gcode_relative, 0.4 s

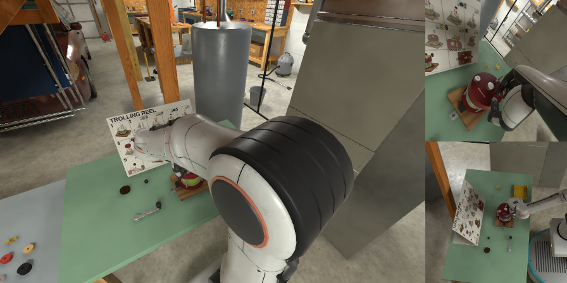R 494 -98 140, 0 -4 -100, 31 -95 4, 7, tips 25 46 154, 25 87 157, 9 61 103, -14 57 93, -31 56 82. Base. Camera 12 109 722, 64 -43 -63, -56 -83 0

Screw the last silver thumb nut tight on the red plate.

G91 G1 X1.3 Y0.3 Z-2.1 A0.4 B0.3 C32.2 S6.5
M100 (middle) 0.0 0.8 1.5
M100 (little) 0.3 -0.8 2.7
